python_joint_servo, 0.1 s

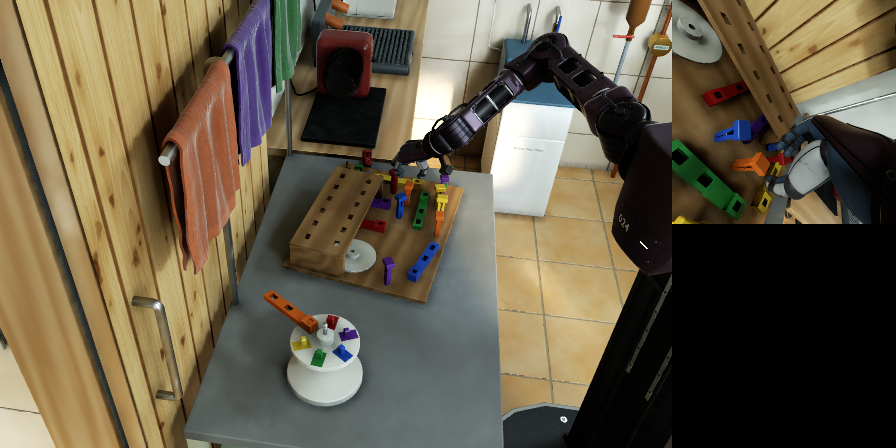R joints 60 97 -92 112 31 -55 68, 346 -523 114, -16 -30 -94, 88 -47 0, 33, tips 13 17 104, 20 62 105, 5 62 105, -9 34 55, -18 32 50. Torso joints 751. Base. Camera 858 743 1093, -19 -74 -65, -97 23 2
arm.servo_j([1.048, 1.684, -1.610, 1.947, 0.535, -0.954, 1.180])
arm.gripper.move(0.033)
arm.move_thumb(0.013, 0.017, 0.104)
arm.move_index(0.020, 0.062, 0.105)
arm.move_middle(0.005, 0.062, 0.105)
arm.move_ring(-0.009, 0.034, 0.055)
arm.move_little(-0.018, 0.032, 0.050)
torso.move(0.751)
base.move(0.000, 0.000, 0.000)

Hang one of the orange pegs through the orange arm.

arm.servo_j([1.039, 1.675, -1.621, 1.935, 0.517, -0.943, 1.197])
arm.move_thumb(0.013, 0.016, 0.104)
arm.move_index(0.020, 0.063, 0.106)
arm.move_ring(-0.009, 0.034, 0.054)
